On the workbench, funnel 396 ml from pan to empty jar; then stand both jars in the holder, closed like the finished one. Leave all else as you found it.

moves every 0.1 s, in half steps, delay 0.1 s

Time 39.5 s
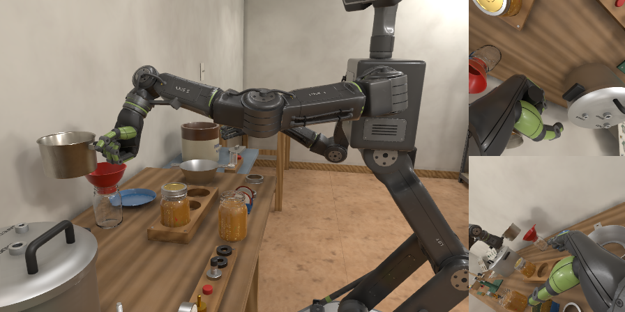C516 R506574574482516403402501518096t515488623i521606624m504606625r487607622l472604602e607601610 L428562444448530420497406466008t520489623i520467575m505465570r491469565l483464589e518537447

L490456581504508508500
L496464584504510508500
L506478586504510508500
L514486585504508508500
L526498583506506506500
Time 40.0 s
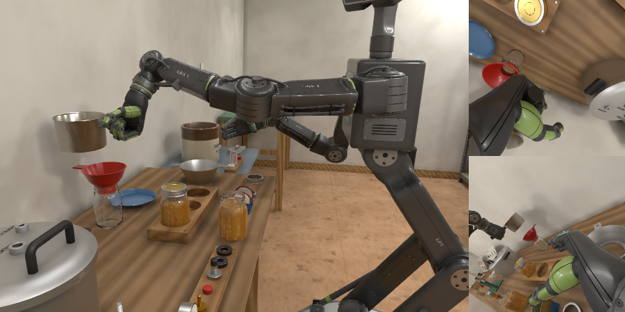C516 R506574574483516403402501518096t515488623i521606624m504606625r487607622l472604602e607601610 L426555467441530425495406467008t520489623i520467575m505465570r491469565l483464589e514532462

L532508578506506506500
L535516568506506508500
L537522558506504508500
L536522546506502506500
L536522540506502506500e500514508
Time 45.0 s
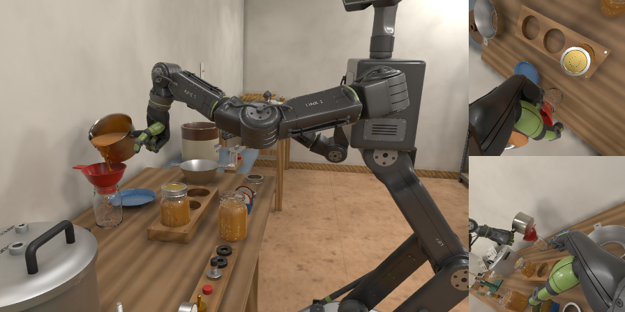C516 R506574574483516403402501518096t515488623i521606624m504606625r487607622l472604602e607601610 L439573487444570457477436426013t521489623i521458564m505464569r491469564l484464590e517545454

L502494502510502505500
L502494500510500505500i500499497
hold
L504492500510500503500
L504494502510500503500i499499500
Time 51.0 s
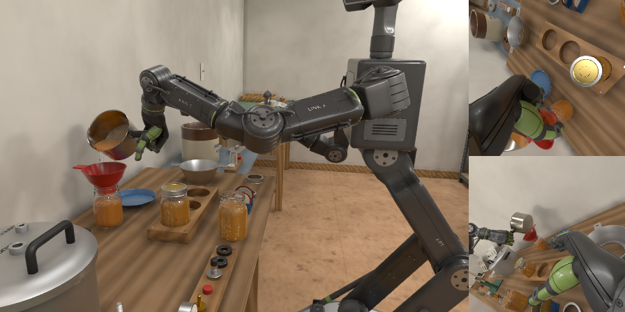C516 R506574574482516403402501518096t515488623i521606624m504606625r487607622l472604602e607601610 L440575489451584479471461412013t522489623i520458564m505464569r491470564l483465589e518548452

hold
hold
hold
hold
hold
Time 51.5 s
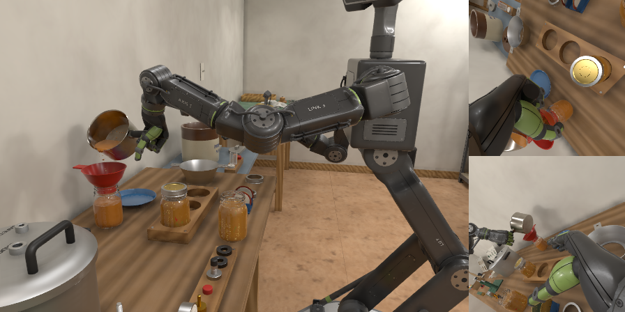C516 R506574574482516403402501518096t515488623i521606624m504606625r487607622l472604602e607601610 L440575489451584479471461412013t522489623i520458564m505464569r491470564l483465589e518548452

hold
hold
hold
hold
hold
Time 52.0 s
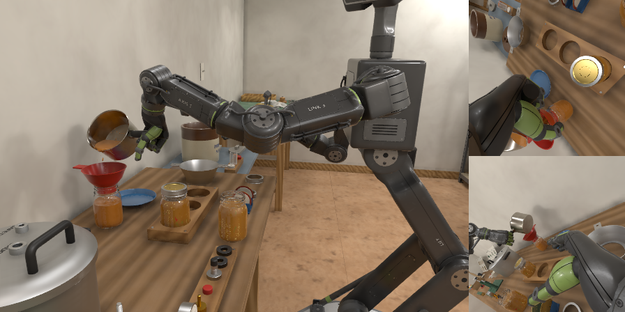C516 R506574574482516403402501518096t515488623i521606624m504606625r487607622l472604602e607601610 L440575489451584479471461412013t522489623i520458564m505464569r491470564l483465589e518548452

hold
hold
hold
hold
hold
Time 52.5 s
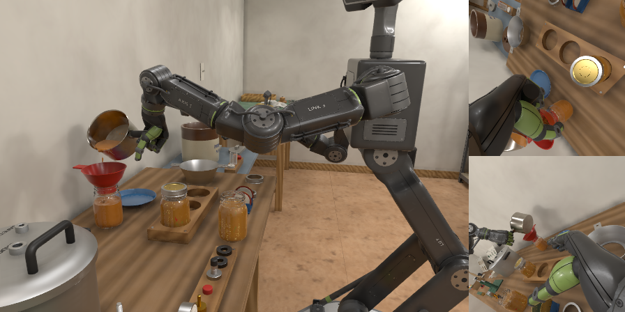C516 R506574574482516403402501518096t515488623i521606624m504606625r487607622l472604602e607601610 L440575489451584479471461412013t522489623i520458564m505464569r491470564l483465589e518548452

hold
hold
hold
hold
hold
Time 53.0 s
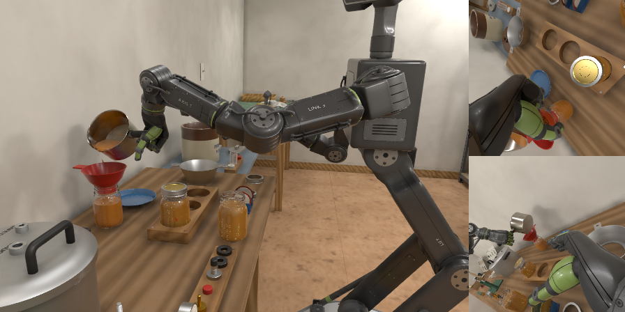C516 R506574574482516403402501518096t515488623i521606624m504606625r487607622l472604602e607601610 L440575489451584479471461412013t522489623i520458564m505464569r491470564l483465589e518548452

hold
hold
hold
hold
hold
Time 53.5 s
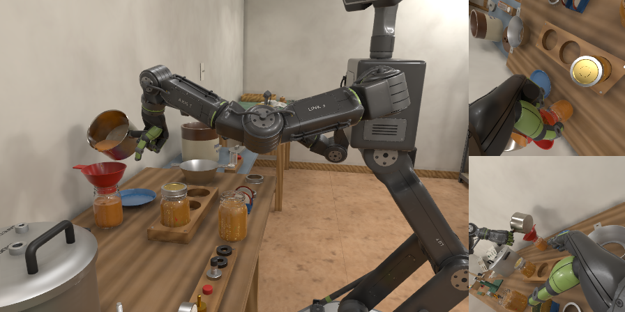C516 R506574574482516403402501518096t515488623i521606624m504606625r487607622l472604602e607601610 L440575489451584479471461412013t522489623i520458564m505464569r491470564l483465589e518548452

hold
hold
hold
hold
L504494500506500504500
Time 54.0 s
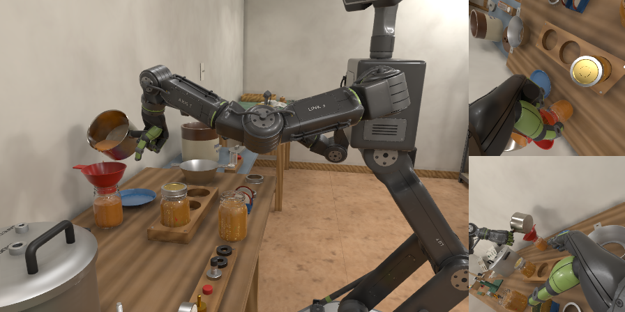C516 R506574574482516403402501518096t515488623i521606624m504606625r487607622l472604602e607601610 L440575489451584479471461412013t522489623i520458564m505464569r491470564l483465589e518548452

L504496502508500502500
L504496502508500502500
L502496502508500502500
L502496502510500501500
L504496502510500501500
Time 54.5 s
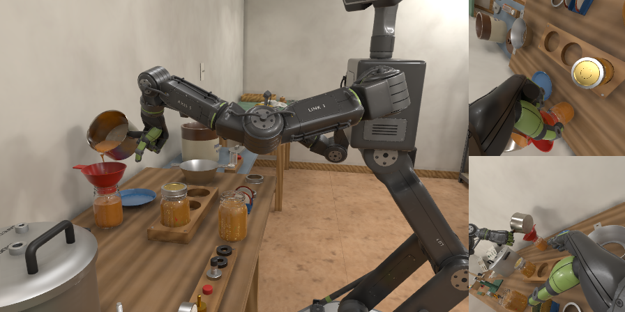C516 R506574574482516403402501518096t515488623i521606624m504606625r487607622l472604602e607601610 L440576489452586482471465411013t522489623i520458564m505464569r491470564l483465589e518548452

L504496502510500501500
L504496502508500502500
L502498502508500502500
L502498502508500502500
L504496502508500502500
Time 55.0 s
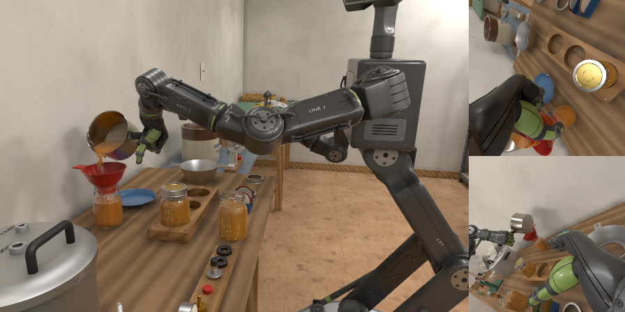C516 R506574574482516403402501518096t515488623i521606624m504606625r487607622l472604602e607601610 L440577490454588487470471409013t522489623i520458564m505464569r491470564l483465589e518549452

L504496504508500502500
L504496502508500502500
L504496502508500502500
L504496502508500502500
L504498502508500500500t499500500i501500499
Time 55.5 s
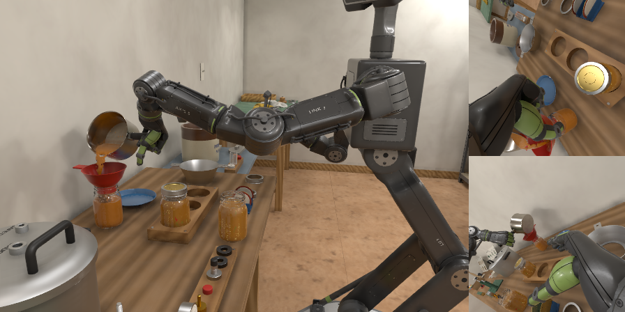C516 R506574574482516403402501518096t515488623i521606624m504606625r487607622l472604602e607601610 L441578491456590492470477408013t522489623i520458564m505464569r491470564l483465589e519549452

L502496502508500502500t498500500i502501498
L502494502506500502500
Lt499499500i501500497
Lt501499500i499500498
Li498499498
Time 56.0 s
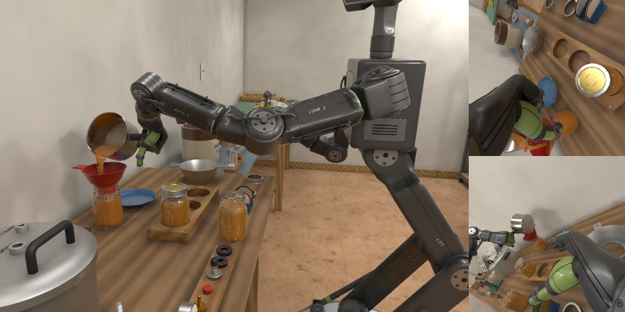C516 R506574574482516403402501518096t515488623i521606624m504606625r487607622l472604602e607601610 L441578491458591495469480407012t520489623i522459563m505464569r491470564l483466589e518549453

hold
Li499499500
Li500498500
Li500498500
Li500498500
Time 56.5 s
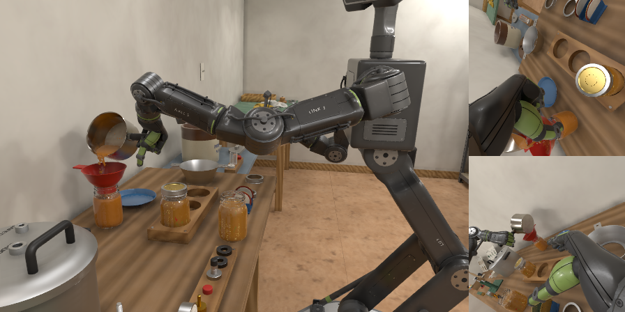C516 R506574574482516403402501518096t515488623i521606624m504606625r487607622l472604602e607601610 L441578491458591495469480407013t521488623i521458564m505464569r491470564l483466589e518549453

Li500498499
Li500499498
hold
hold
Lt500499500i500502498
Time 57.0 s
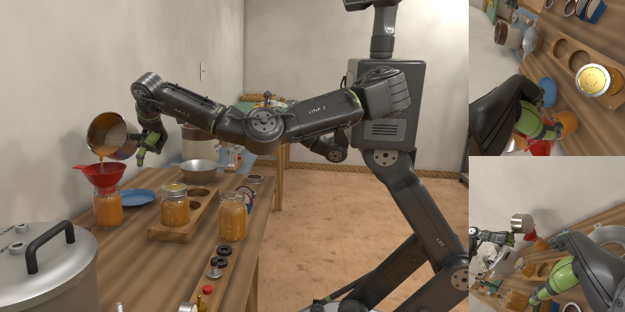C516 R506574574482516403402501518096t515488623i521606624m504606625r487607622l472604602e607601610 L441578491458591495469480407013t521489623i521457564m505464569r491470564l483466588e518549453

Li500503497
Li500504497
hold
Li500500498
Li500497498
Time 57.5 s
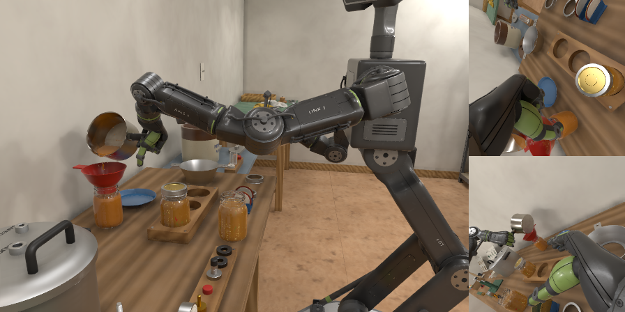C516 R506574574482516403402501518096t515488623i521606624m504606625r487607622l472604602e607601610 L441578491458591495469480407011t521488623i521461563m505464569r491470564l483466588e518549453

hold
hold
Li500498501
Li500497501
Li500496501
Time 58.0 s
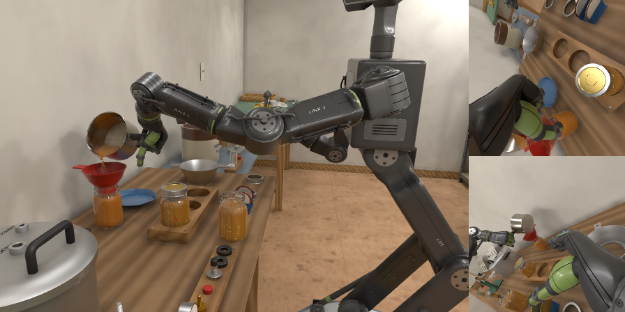C516 R506574574482516403402501518096t515488623i521606624m504606625r487607622l472604602e607601610 L441578491458591495469480407012t521488623i521458564m505464569r491470564l483466588e518549453

hold
Li499499498
Li499502497
hold
Li501504497
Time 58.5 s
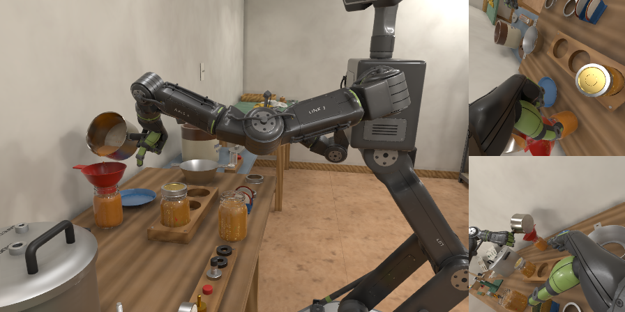C516 R506574574482516403402501518096t515488623i521606624m504606625r487607622l472604602e607601610 L441578491458591495469480407014t521489623i520457565m505464569r491470564l483466588e518549453

Li502504497
Li502503497
Li501501498
Li499498499
Li498496500
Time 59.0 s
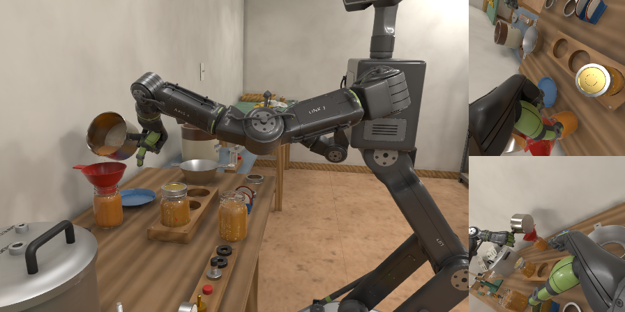C516 R506574574482516403402501518096t515488623i521606624m504606625r487607622l472604602e607601610 L441578491458591495469480407011t521488623i522461563m505464569r491470564l483466588e518549453

hold
hold
Li500500499
hold
Li501500498
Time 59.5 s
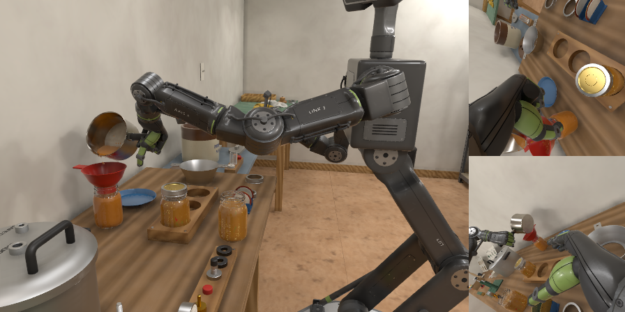C516 R506574574482516403402501518096t515488623i521606624m504606625r487607622l472604602e607601610 L441578491458591495469480407012t521488623i520458564m505464569r491470564l483466588e518549453

hold
hold
Lt501500500i500499498
hold
hold
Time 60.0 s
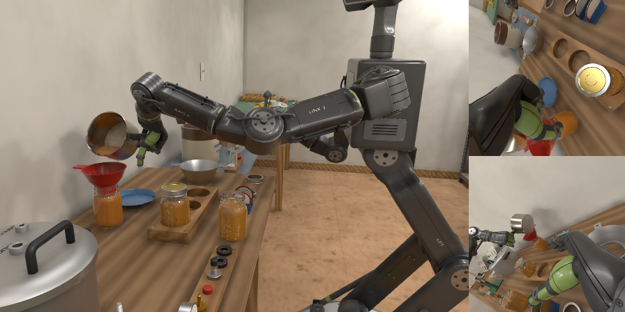C516 R506574574482516403402501518096t515488623i521606624m504606625r487607622l472604602e607601610 L441578491458591495469480407012t521488623i521458564m505464569r491470564l483466588e518549453

hold
hold
hold
hold
hold
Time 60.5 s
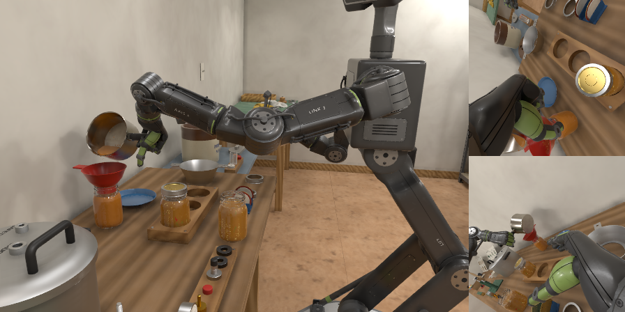C516 R506574574482516403402501518096t515488623i521606624m504606625r487607622l472604602e607601610 L441578491458591495469480407012t522488623i521458564m505464569r491470564l483466588e518549453

hold
hold
hold
hold
hold
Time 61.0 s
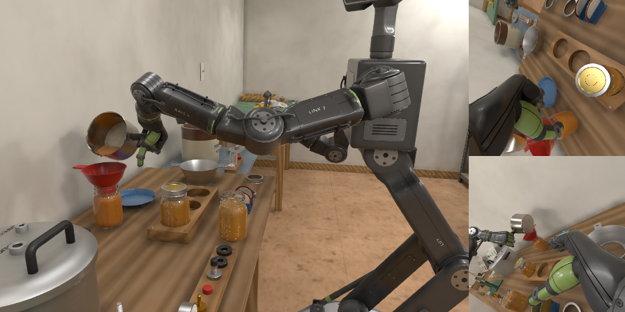C516 R506574574482516403402501518096t515488623i521606624m504606625r487607622l472604602e607601610 L441578491458591495469480407012t522488623i521458564m505464569r491470564l483466588e518549453

hold
hold
hold
hold
L502494500500500504500
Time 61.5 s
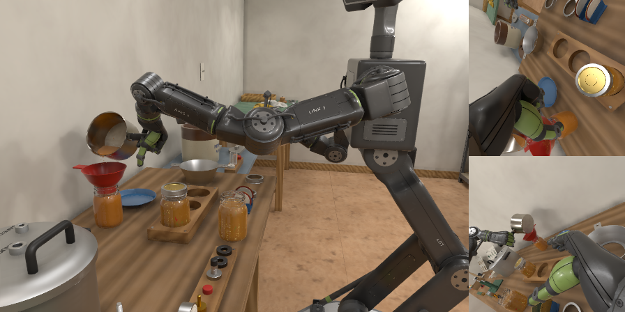C516 R506574574482516403402501518096t515488623i521606624m504606625r487607622l472604602e607601610 L441578491458591495469480407012t522488623i521458564m505464569r491470564l483466588e518549453

L502492500494500506500
L502488498490500508500
L502486496487500511500
L502484494483500511500
L502484494477500511500
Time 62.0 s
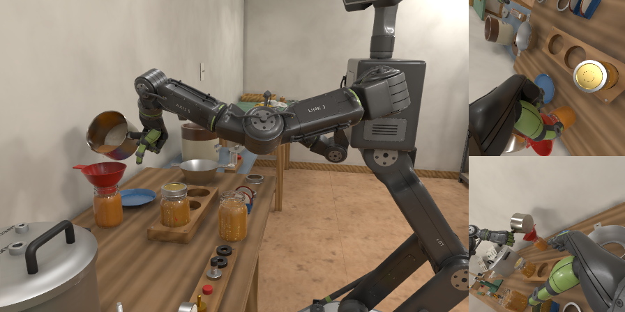C516 R506574574482516403402501518096t515488623i521606624m504606625r487607622l472604602e607601610 L440577490454588486470469410012t522488623i521458564m505464569r491470564l483466588e518549452

L500484496475500513500
L500484496473500513500
L502484496473500513500
L502486500473500515500
L504488502473500515500
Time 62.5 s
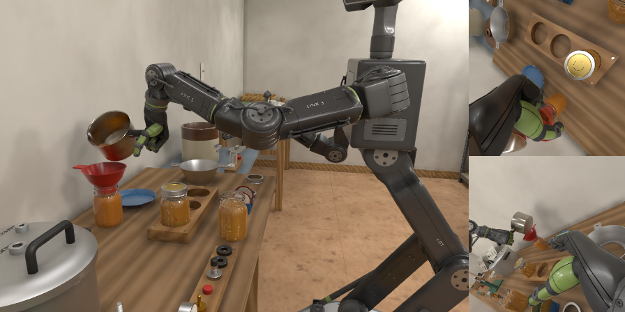C516 R506574574483516403402501518096t515488623i521606624m504606625r487607622l472604602e607601610 L439574488446576463474444421012t522488623i521458564m505464569r491470564l483466588e517546454

L504488504473500513500
L506488510473500513500
L509488516473500513500
L509486518473500515500
L509484518473500515500
